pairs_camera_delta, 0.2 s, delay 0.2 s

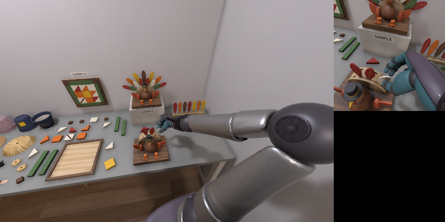R -37 104 718, -52 65 55, -9 -68 73, 17, tips 15 31 125, 24 63 126, 6 63 125, -10 41 63, -21 39 59. Base. Head -20 40. Camera 681, 0 -77 -64

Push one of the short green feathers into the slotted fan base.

position x=+56 y=-80 z=-13 rotation rx=+2.4 ry=+8.5 rz=-10.9 grip=+1 thumb thumb_x=+0 thumb_y=-1 thumb_z=+0 index index_x=+0 index_y=+0 index_z=+0 middle middle_x=+0 middle_y=+1 middle_z=+0 ring ring_x=+0 ring_y=+0 ring_z=+2 little little_x=+0 little_y=+0 little_z=+0 | base forward=+0 left=+0 turn_left=+0.0 | head pan=+0.2 tilt=+0.1
